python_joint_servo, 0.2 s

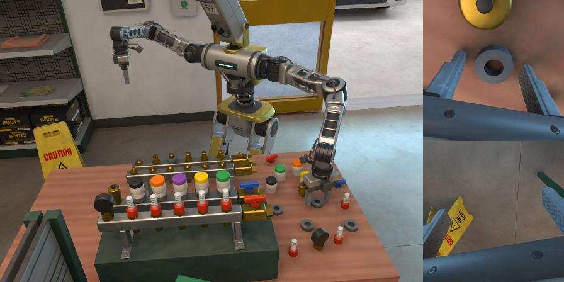R joints 17 104 0 109 -71 102 -121, 320 -440 1099, 0 0 -100, 65 76 0, 110. L joints 97 75 -119 66 -79 71 -138, 407 579 868, -1 0 -100, -81 59 0, 65. Torso joints 414. Base. Camera 1384 872 1759, -67 -51 -54, -58 81 -5
right.servo_j([0.297, 1.809, 0.005, 1.895, -1.247, 1.781, -2.116])
right.gripper.move(0.110)
left.servo_j([1.690, 1.305, -2.079, 1.146, -1.373, 1.234, -2.400])
left.gripper.move(0.065)
torso.move(0.414)
base.move(0.000, 0.000, 0.000)

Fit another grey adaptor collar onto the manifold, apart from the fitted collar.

right.servo_j([0.298, 1.809, 0.004, 1.895, -1.247, 1.781, -2.116])
left.servo_j([1.683, 1.309, -2.080, 1.154, -1.378, 1.216, -2.391])
left.gripper.move(0.025)
